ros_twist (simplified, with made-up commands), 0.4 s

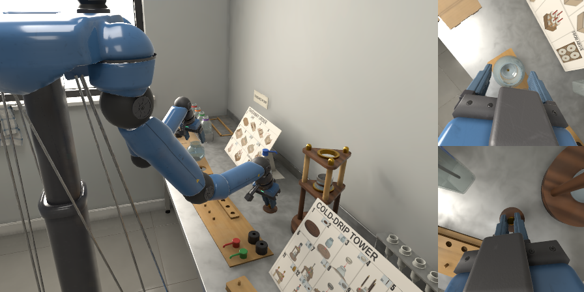R 616 93 72, 37 22 -90, 51 -86 0, 17. L 416 553 201, 32 32 -89, 71 -70 0, 80. Base. Camera 53 -943 824, 29 87 -40, 95 -31 1

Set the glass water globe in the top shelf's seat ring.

right_twist: {linear: {x: 0.000, y: 0.000, z: 0.000}, angular: {x: 0.00, y: 0.00, z: 0.00}}
right_gripper: {position: 0.000}
left_twist: {linear: {x: 0.001, y: -0.001, z: -0.049}, angular: {x: 0.00, y: 0.00, z: 0.00}}
left_gripper: {position: 0.080}
cmd_vel: {linear: {x: 0.000, y: 0.000}, angular: {z: 0.000}}
